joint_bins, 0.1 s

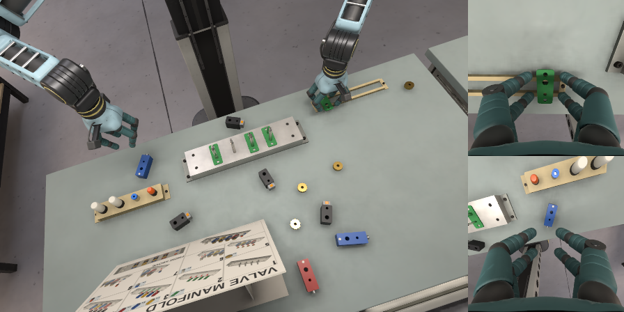R joints 44 69 -53 116 -107 90 -35, 413 -301 174, 0 -1 -100, -23 -97 0, 28, tips 18 -22 131, 19 22 131, -19 21 131, -19 -22 131. L joints 54 61 -87 101 -114 65 -45, 412 289 25, 0 0 -100, 0 -100 0, 40, tips 19 28 131, 19 -28 131, -19 -28 131, -19 28 131. Torso joints 848. Base. Camera 864 -46 763, -45 1 -89, 29 95 -14

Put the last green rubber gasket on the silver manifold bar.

128 128 128 128 128 128 128 63 128 128 128 128 128 128 128 128 128 128 128 128 128 128 128 128 128 128 128 85 128 127 128 128 129 128 128 129 128 128 126 128 128 128 128 128
